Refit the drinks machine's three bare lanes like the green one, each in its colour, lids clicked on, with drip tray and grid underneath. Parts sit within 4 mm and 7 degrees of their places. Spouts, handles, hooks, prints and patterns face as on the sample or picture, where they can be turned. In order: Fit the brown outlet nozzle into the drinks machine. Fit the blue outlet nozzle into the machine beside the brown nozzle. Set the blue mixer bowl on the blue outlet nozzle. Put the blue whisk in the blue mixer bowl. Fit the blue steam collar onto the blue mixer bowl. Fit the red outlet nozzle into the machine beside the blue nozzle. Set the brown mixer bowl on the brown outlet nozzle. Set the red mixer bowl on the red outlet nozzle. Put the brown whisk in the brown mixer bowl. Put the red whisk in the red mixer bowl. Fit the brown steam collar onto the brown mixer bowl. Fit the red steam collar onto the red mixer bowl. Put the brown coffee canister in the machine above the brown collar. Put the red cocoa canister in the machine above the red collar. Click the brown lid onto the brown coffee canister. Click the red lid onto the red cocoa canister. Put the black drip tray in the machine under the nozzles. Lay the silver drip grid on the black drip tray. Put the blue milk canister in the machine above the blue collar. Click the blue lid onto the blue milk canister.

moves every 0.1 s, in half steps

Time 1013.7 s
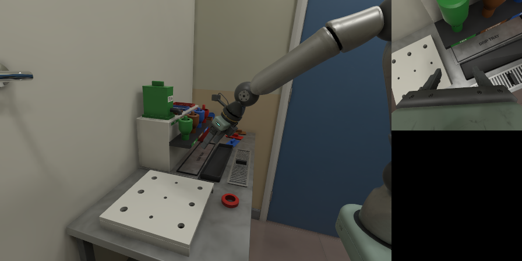C519 R518575411456585528562506578076e610475359

R538568434500516500500
R538566431500514497500
R540562430502514496500e483504450
R539560426502512496500e482506446
R541552432502508496500
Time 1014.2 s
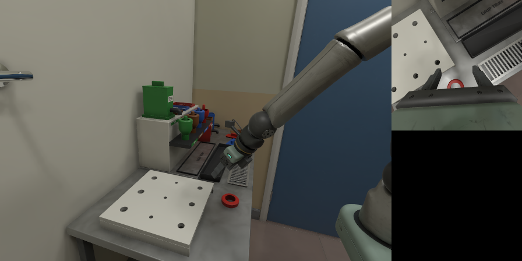C519 R529593393462586535572503570076e606476345

R536544435501506494500
R525530454501504494500
R515520474
R508510487
R504502495500502500500
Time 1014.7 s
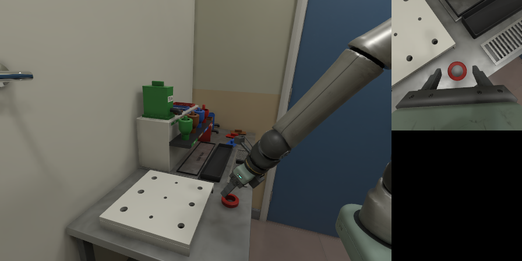C519 R535601382466587537574500568076e603478333

R500500500
hold
hold
hold
hold
R500510500
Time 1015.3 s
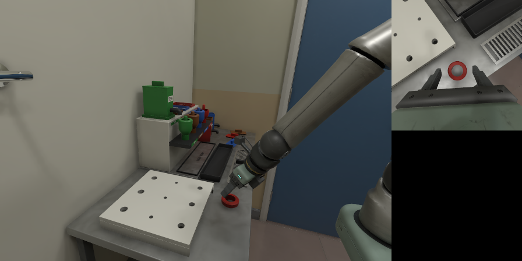C519 R535601382466587537574500567076e603478333

R498522501
R497536502
R495544504
R497540502
R498528504
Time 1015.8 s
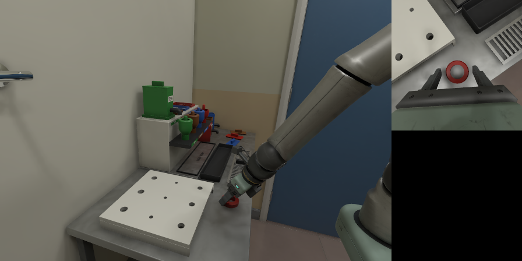C519 R534610382466587537574500567076e592485326

R501514502
R500504500
hold
R500500500500500500460
R500500500500500500460
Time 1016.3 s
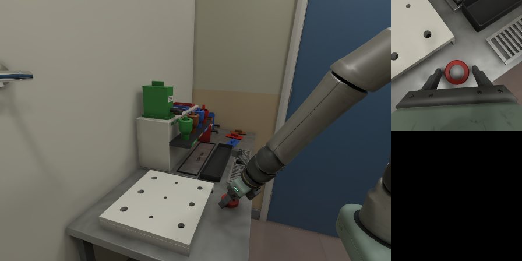C519 R534612383466587537574500567075e590486325

R500500500500500500460
R500500500502500499490
R500500500500500500490
R500500500500500500490
hold
